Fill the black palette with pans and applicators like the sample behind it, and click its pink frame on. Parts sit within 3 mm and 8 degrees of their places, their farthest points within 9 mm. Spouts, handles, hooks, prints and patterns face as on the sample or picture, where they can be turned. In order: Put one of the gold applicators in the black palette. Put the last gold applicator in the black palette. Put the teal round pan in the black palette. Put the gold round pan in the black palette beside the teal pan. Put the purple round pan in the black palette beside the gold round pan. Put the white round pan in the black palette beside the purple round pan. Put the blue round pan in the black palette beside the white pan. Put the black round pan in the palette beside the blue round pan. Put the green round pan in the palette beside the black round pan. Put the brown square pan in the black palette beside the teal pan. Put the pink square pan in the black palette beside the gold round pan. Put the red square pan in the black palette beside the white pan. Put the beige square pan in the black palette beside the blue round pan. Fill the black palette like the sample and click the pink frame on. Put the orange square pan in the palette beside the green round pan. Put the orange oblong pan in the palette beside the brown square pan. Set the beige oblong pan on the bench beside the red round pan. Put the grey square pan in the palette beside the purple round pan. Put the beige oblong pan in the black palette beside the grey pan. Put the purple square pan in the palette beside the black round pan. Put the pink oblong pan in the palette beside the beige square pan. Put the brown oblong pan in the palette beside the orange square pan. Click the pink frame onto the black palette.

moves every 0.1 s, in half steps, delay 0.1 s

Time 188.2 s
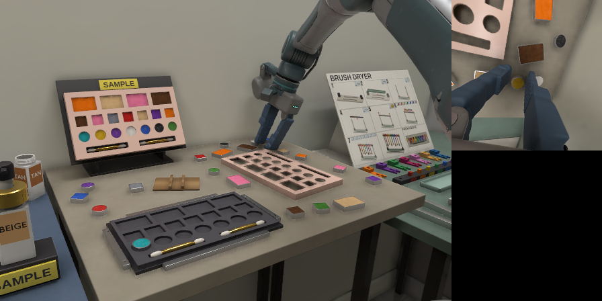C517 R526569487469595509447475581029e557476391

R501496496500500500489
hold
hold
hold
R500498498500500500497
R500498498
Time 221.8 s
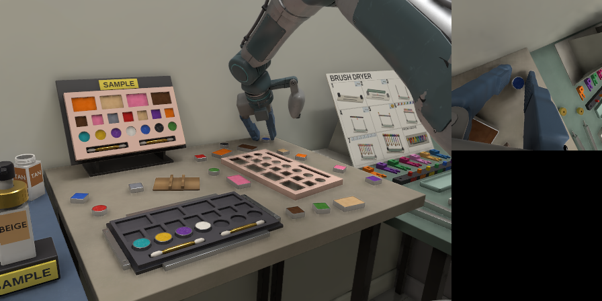C517 R535568503530581551595477480029e541475387

hold
hold
hold
hold
hold
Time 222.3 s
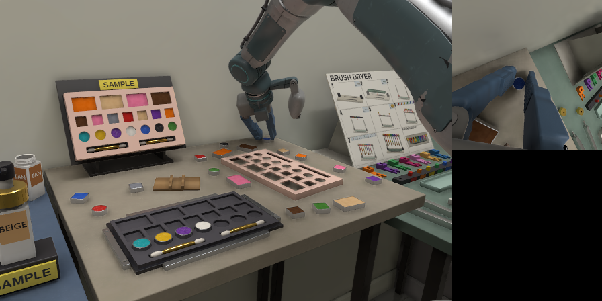C517 R535568503530581551595477480021e541475387

R500496498500500500496
hold
hold
R501498496
hold
R501496496
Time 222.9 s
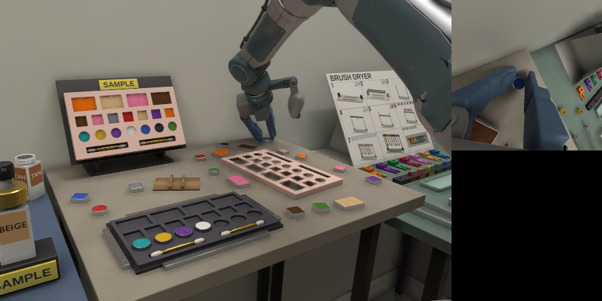C517 R535568503530581551595477480021e541475387

R501488498
R501480496
R498470482500504500500
R493468463500506500500
R484472432500512500500
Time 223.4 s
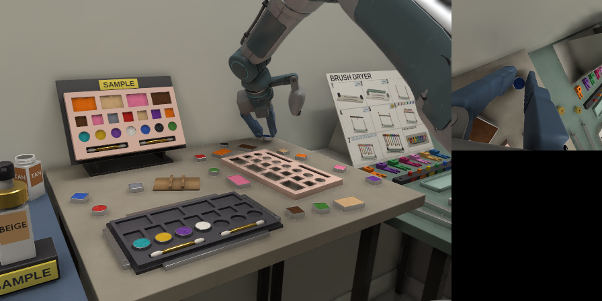C517 R535565502530581551595477479021e541473386

R477480405500516500500
R476488389500520500500
R475494387498522500500
R476498389498522500500
R476500389498520499500
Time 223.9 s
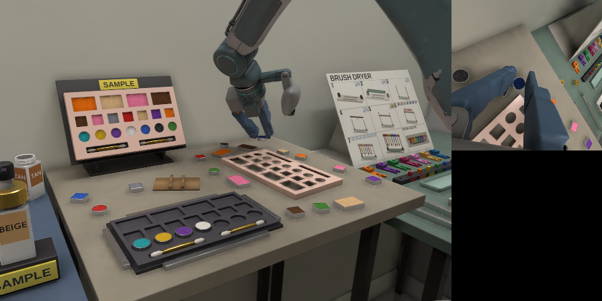C517 R529561480536580547592478467021e538460374

R475498387498520499500
R475498385498522500500
R475498387498522500500
R475500387498520500500
R475500387498520500500
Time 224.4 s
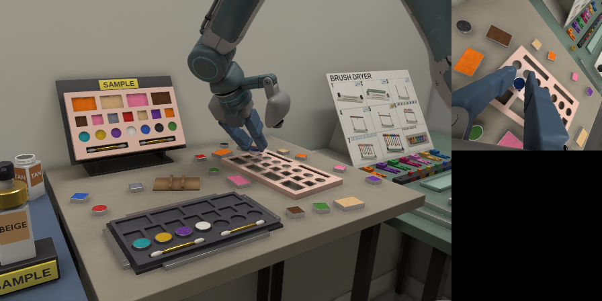C517 R523561452544580540584478451021e533451361

R475498387498522500500
R475498387498522500500
R475498387498522500500
R475498387498520499500
R473498387498520499500
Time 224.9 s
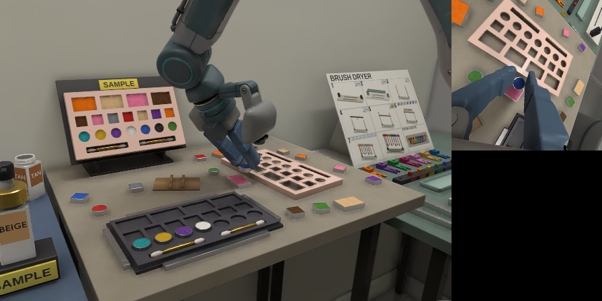C517 R517561424550580532575478437021e530445349

R473500385498522500500
R473500385498522500500
R475498387498522500500
R476500391496520501500
R477504405496518501500
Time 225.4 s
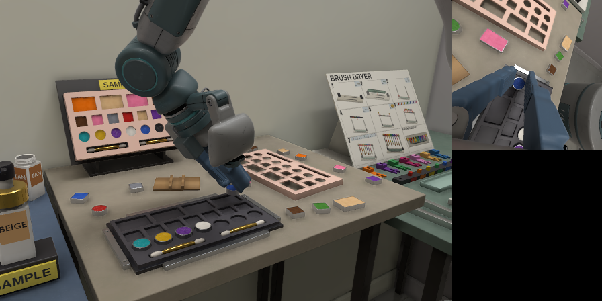C517 R510561396555580523562478425021e526441338

R482506424498516500500
R488508447498512500500
R494506466
R498502484
hold
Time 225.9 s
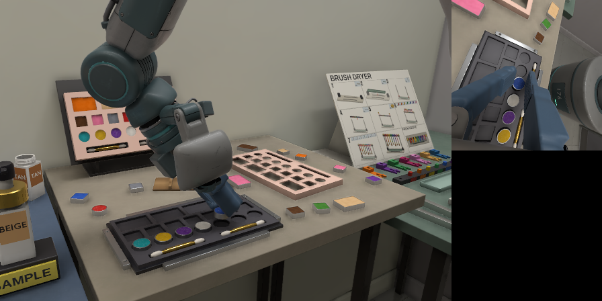C517 R506563379557580516554477419021e524441333

hold
hold
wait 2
R502500501
hold
hold
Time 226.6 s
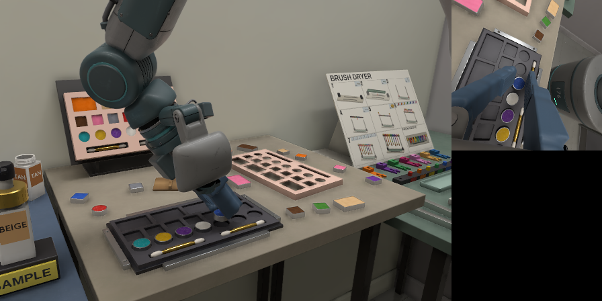C517 R506563379557581515554477419021e524441333

hold
R501502498
R501506498
R502510500
R502510500
R502508500
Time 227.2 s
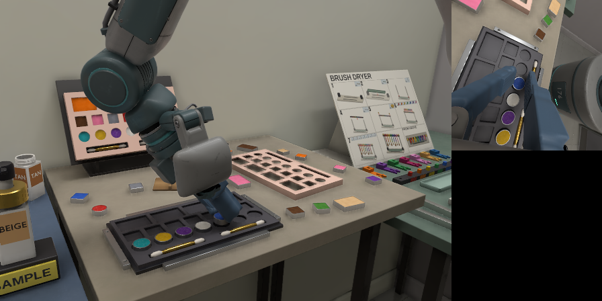C517 R506565379557581515554477419021e523441334

R501504498
hold
hold
hold
R502498500500502500510
R502498500500502500504
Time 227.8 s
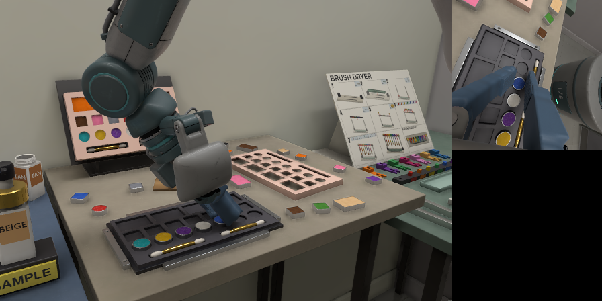C517 R506566379557581515554477419021e522442334

R502498500500500500500
hold
hold
hold
hold
R500492498
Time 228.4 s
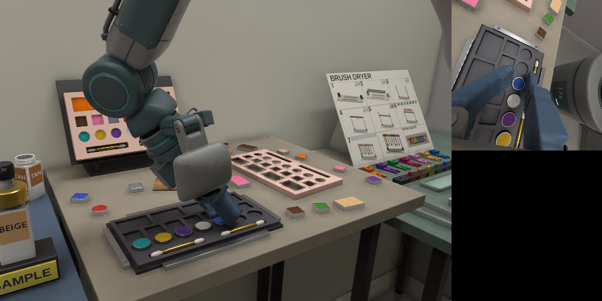C517 R506566379557581515553477419025e522442334

R500484500500500500504
R500476510499504502500
R500474525497510505500
R498480552494522510500
R495490573491530514500
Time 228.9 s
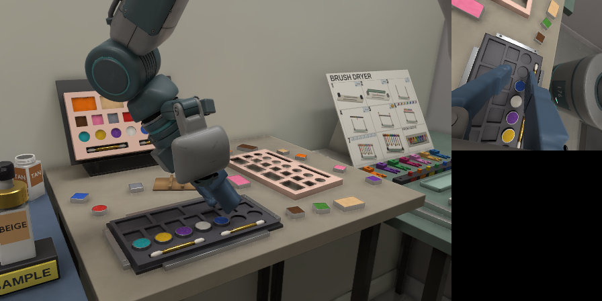C517 R506561382556582511550477417029e524441335

R494498586490534517500
R496498585490536517500
R496498585492536518500
R496496585494534520500
R493498584496534519500
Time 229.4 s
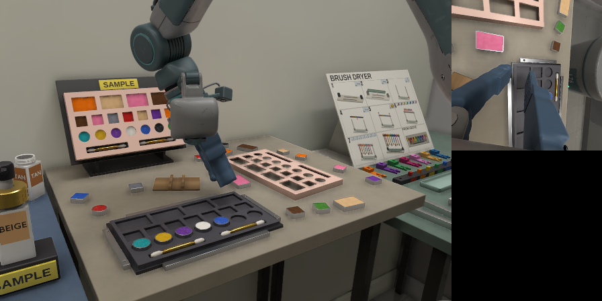C517 R504561404543589487526474407029e526447350

R493498584496534519500
R493498584499536521500
R493496584499536521500
R493496584501536520500
R493498584503534520500
